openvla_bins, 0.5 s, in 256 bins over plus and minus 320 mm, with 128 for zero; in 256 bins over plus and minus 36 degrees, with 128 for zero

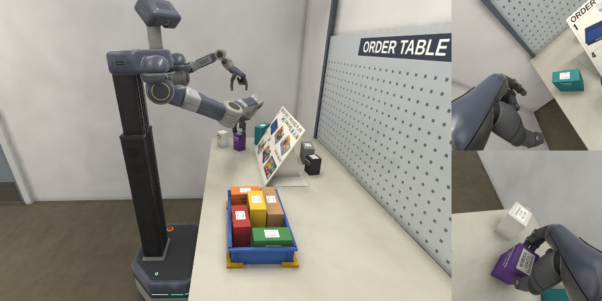R 81 -97 1434, 2 92 40, -60 -31 74, 48, tips 15 14 124, 24 77 125, 6 77 125, -10 40 64, -21 40 58. L 86 -396 1537, 2 92 40, -100 0 5, 51, tips 15 -1 124, 15 -92 126, 6 -44 74, -10 -40 66, -21 -40 59. Base. Camera 1421, -2 -92 -40

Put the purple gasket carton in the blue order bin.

127 120 117 128 130 129 86 128 130 127 128 126 128 128 126 128 128 128 126 128 128 127 128 128 128 128 128 128 136 128 128 128 128 128 128 128 128 128 128 128 128 128 128 128 128 128 128
